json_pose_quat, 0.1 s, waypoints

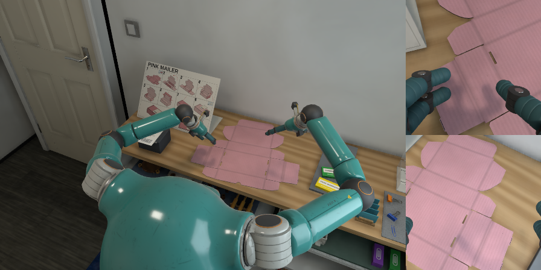R 630 -150 1038, 48 37 -79, 59 -81 -2, 126, tips 0 -75 146, 12 74 147, -12 74 147. L 572 169 927, 46 -23 -86, -36 -93 5, 48, tips 0 33 146, 12 -32 147, -12 -32 147. Base. Camera -424 -283 1890, 68 33 -65, 42 -91 -1
{"right": {"position": [0.630, -0.150, 1.038], "rotation": [0.108, -0.902, -0.289, -0.302], "gripper": 0.126, "thumb": [0.000, -0.075, 0.146], "index": [0.012, 0.074, 0.147], "middle": [-0.012, 0.074, 0.147]}, "left": {"position": [0.572, 0.169, 0.927], "rotation": [0.073, 0.949, -0.169, 0.258], "gripper": 0.048, "thumb": [0.000, 0.033, 0.146], "index": [0.012, -0.032, 0.147], "middle": [-0.012, -0.032, 0.147]}, "base": [0.000, 0.000, 0.000]}

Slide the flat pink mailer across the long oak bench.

{"right": {"position": [0.640, -0.124, 0.978], "rotation": [0.113, -0.908, -0.297, -0.273]}, "left": {"position": [0.603, 0.172, 0.907], "rotation": [0.073, 0.948, -0.169, 0.260]}, "base": [0.000, 0.000, -0.001]}
